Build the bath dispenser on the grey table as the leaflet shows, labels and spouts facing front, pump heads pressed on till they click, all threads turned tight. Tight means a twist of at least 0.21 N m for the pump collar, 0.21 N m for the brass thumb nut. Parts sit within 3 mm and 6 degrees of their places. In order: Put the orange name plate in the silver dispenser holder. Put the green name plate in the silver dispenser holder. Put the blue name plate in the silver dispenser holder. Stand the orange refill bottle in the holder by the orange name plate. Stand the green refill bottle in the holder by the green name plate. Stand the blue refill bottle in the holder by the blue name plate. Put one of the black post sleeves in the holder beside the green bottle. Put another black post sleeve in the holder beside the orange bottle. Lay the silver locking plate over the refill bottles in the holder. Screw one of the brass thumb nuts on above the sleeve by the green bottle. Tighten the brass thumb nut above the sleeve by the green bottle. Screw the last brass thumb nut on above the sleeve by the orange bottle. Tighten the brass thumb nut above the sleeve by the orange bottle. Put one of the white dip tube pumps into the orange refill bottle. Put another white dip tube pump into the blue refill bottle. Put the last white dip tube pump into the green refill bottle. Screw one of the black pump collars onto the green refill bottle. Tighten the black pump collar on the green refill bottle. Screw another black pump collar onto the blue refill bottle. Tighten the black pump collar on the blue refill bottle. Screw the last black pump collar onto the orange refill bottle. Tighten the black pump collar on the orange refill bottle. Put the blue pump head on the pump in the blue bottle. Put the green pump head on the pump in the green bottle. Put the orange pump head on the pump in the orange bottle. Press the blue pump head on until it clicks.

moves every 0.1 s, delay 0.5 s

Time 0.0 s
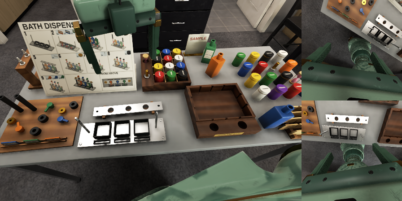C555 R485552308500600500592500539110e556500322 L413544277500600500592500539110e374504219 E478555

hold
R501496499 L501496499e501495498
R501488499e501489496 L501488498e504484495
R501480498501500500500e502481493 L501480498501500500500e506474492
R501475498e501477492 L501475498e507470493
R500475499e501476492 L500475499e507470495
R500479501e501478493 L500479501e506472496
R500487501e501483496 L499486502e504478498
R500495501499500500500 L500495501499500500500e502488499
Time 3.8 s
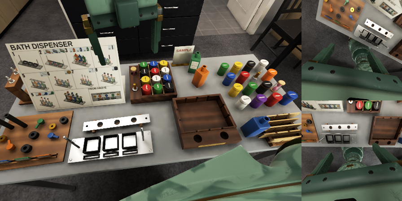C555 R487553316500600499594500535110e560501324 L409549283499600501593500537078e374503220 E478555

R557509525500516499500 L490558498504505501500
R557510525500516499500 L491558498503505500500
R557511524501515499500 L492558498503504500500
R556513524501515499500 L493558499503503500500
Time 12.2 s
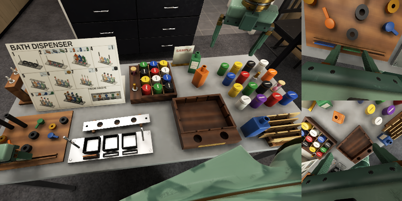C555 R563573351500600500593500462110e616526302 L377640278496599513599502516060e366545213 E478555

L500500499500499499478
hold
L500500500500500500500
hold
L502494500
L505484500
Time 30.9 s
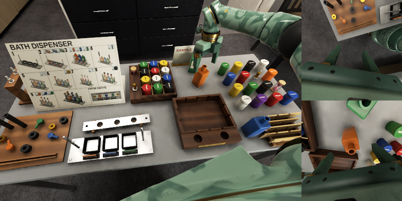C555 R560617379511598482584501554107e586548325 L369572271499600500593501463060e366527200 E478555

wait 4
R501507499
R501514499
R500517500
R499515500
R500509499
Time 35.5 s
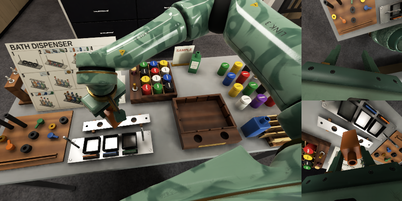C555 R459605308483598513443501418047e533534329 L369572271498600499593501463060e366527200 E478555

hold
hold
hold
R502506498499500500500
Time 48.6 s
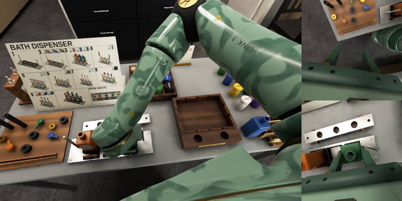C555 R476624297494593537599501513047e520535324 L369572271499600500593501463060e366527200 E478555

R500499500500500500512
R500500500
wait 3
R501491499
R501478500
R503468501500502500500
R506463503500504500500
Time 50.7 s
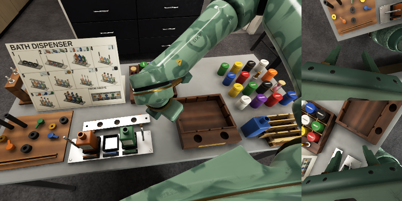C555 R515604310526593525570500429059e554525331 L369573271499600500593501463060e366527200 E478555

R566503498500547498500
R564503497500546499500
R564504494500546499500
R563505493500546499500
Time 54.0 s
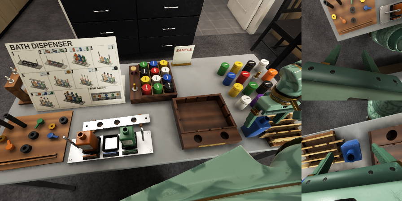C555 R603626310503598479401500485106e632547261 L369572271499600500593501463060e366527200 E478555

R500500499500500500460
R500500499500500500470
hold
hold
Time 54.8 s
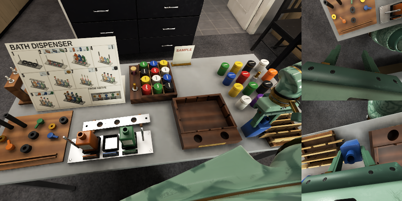C555 R603627310503598480401500485047e633546261 L369572271499600500593501463060e366527200 E478555

R465454505499479500500e500493520
R456458506500473500500
R449464506500468500500
R445469505499466500500
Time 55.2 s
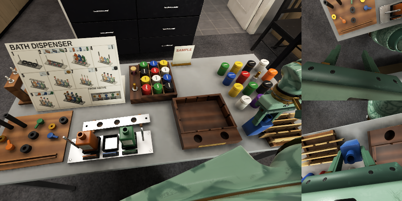C555 R602621310503598481401500483047e633545260 L369572271499600500593501463060e366527200 E478555

R443473504499465500500
R442476504500464500500
R440478502500463500500
R439480501500462501500
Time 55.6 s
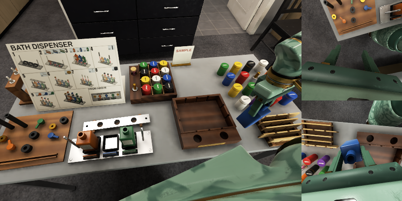C555 R587604312510598483412501452047e632542268 L369573271498600500593501463060e366527200 E478555

R437483500499462501500
R437486498500462501500
R437487496500461501500e435480546
R436489495500460501500e432480538
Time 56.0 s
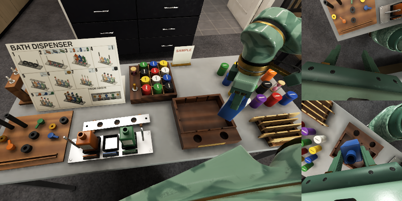C555 R563593314518598490447501415047e624537291 L369573271498600499593501463060e366527200 E478555

R436491494500461500500e428483530
R435493491500461500500
R435495489499461501500
R435498488499460501500
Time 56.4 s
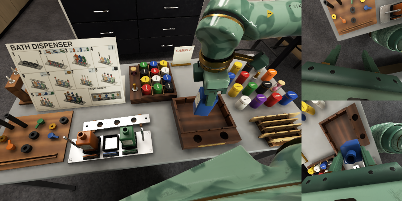C555 R538587313520598501499501400047e602531316 L369573271498600499593501463060e366527200 E478555

R436501487500460501500
R436504485500461501500
R437508483500461501500
R438513481500461501500
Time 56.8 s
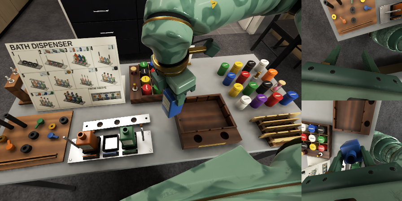C555 R511583309518598512553500415047e573523329 L369572271498600499593501463060e366527200 E478555

R442521481500464501500e449514488
R447531482500468500500e453521487
R460542486500475501500
R477551492500485501500
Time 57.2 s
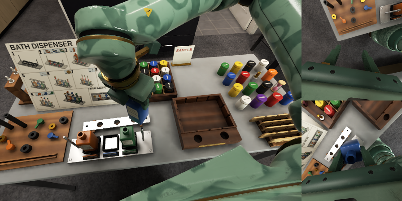C555 R485584303509598518590500457047e545520330 L369572271498600499593501463060e366527200 E478555

R491550497
R498541499500498501500
R500527500
R500512500
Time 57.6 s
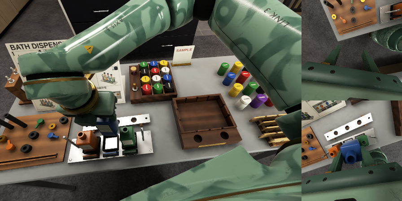C555 R462594296500598520600499504047e523524325 L369572271498600499593501463060e366527200 E478555

hold
hold
R500506499
R500513499
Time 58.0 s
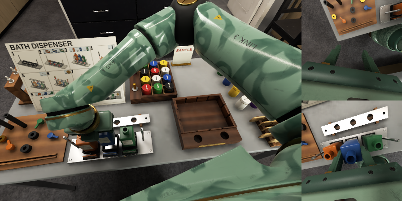C555 R458613294497598519599500513047e517536322 L369572271499600500593501463060e366527200 E478555

R500516500
R500516500
R501515499
R501512499
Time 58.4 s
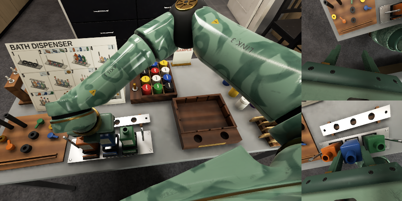C555 R458615294497598520599501513047e517538322 L369572271499600500593501463060e366527200 E478555

R501506500
hold
hold
R500499500
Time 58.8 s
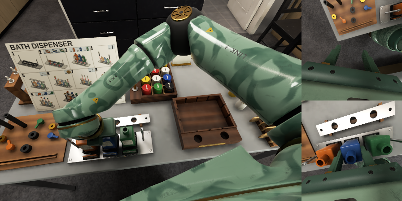C555 R458622294497598519599500513047e516542322 L369572271499600500593501463060e366527200 E478555

hold
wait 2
R501500499500500500512 L501499500500500500470
hold
hold
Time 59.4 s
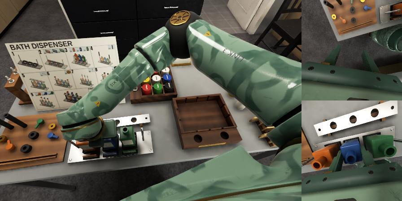C555 R458624294497598519599501513047e516543321 L369572271499600500593501463060e366527200 E478555

R500499500 L500500499
hold
R500491500 L498504507500497500500
R500479500 L496509519500493500500
R501467501 L493517533500489500500
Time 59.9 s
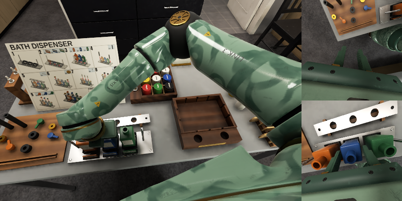C555 R458624294497598520599500513059e516544321 L369572271499600499593501463030e366527200 E478555

R504460502 L490524543500485500500
R516459508499502500500 L489530548500482500500
R532462517498505500500 L489534549501482500500
R544467523497506500500e552480518 L490538547501483501500
R550471525497507499500e559484516 L490541545501484501500
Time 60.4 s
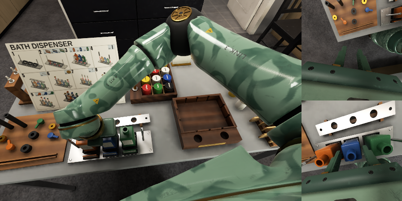C555 R458620294497598520599501513059e516541322 L368574275499600499595501467030e366527203 E478555

R551475526497508499500 L491544539502485501500
R552477527497508499500 L491548533502488501500
R553479526497507499500 L494545522502492501500
R554481526497507499500 L497537512501495501500
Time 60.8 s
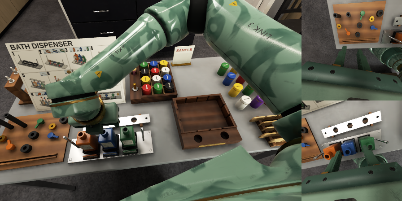C555 R465604298497598519599501510059e525529326 L363586293500600498600500490030e368527222 E478555

R554481527497508500500 L499522505
R554482527497508500500 L500509501
R554483527497508500500
R554484527497508499500
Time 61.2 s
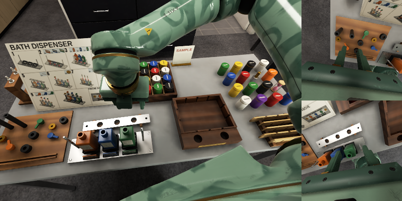C555 R485593309499599515600501500059e550523331 L359604309500600498599501512030e373536241 E478555

R555484528497508499500
R555485528497508500500
R555486527497508500500
R555487528497508500500
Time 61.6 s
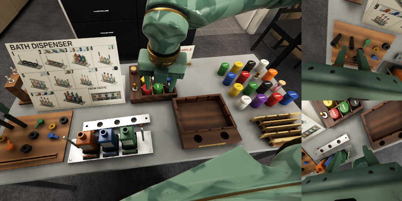C555 R507585321499599511599502490059e578520327 L358615313499600498599501516030e376542246 E478555

R555488528498508500500
R555490528498508500500
R550494525498507499500
R542499521497506499500
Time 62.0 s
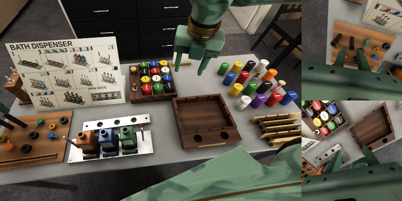C555 R529578333499600506598502479059e601521316 L358615313499600499599501516030e376542246 E478555

R527501514498504499500
R512501506500502499500
hold
hold
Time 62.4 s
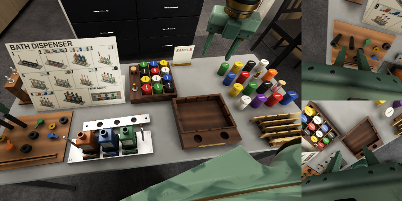C555 R551573345498600503595503468059e614525305 L358615313499600499599501516030e375542246 E478555

L500511499e502502502
L499522499500500499500
L499526499
L500522499
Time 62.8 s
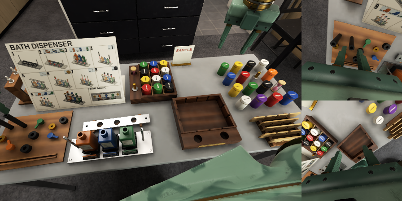C555 R563572351498600500593502463059e616527302 L358615313499600499599501516030e375542246 E478555

L500512500
L500504499
hold
hold
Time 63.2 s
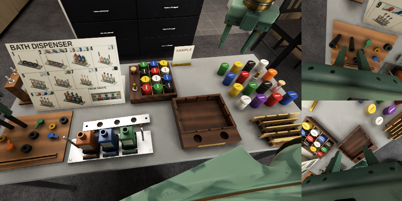C555 R563573351499600501593501462059e616527302 L357620313499600499599501516030e376543247 E478555

L500499500500500500478
hold
hold
hold
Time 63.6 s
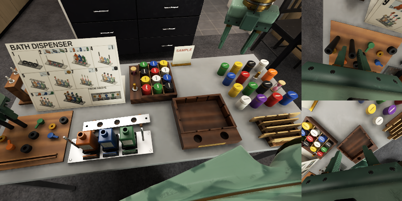C555 R563573351499600501593501462059e616527302 L357626313500600499599501516030e377547248 E478555

L500497500
L500486500
L503474499500501500500
L517468498501506500500
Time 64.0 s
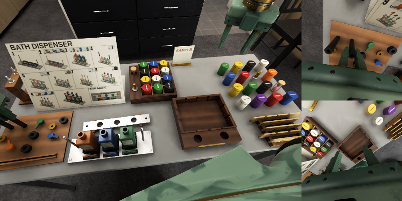C555 R563573351499600501593501462059e616527302 L357626313500600499599501516017e377547248 E478555

L534468496500512500500
L549471494499516500500
L557475493499519500500e496481493
L561479492499521499500e499482497
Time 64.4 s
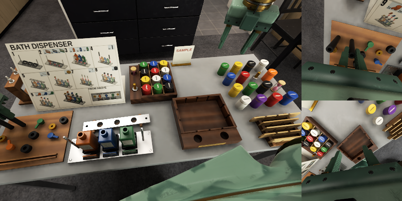C555 R563573351499600501593501462059e616527302 L357622313500600499599501516017e377546248 E478555

L562480491499522499500
L563481492499522499500
L563483492499522499500
L563484492499522499500
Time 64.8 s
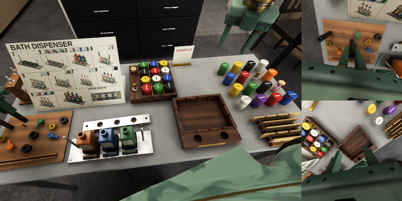C555 R563573351499600501593501462059e616527302 L373610312498600499600502498017e374538242 E478555

L563485492499522499500
L564485492499522500500
L565485492499522500500
L564487492499522499500
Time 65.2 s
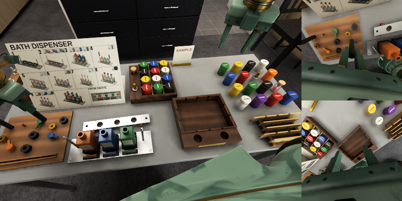C555 R563572351499600501593501462059e616527302 L398602309498600499594501467017e374531243 E478555

L563488492500522499500
L563489492500522499500
L564490491500522499500
L564491492500522499500
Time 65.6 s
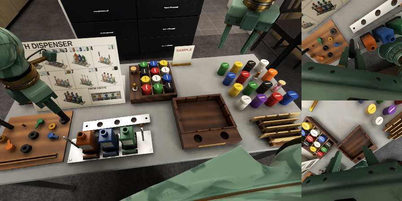C555 R563572351499600501593501462059e616527302 L425595306498600499579501439017e379527251 E478555

L564493492500522500500
L563496492500522500500
L560500493500521499500
L547507494500516499500
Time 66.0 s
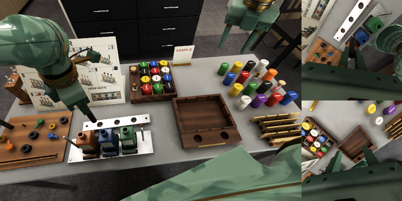C555 R563572351499600501593501462059e616527302 L451591304498600499556500417017e391523264 E478555

L531512496500511499500
L515509498
hold
R500499499 L500500500501500499500
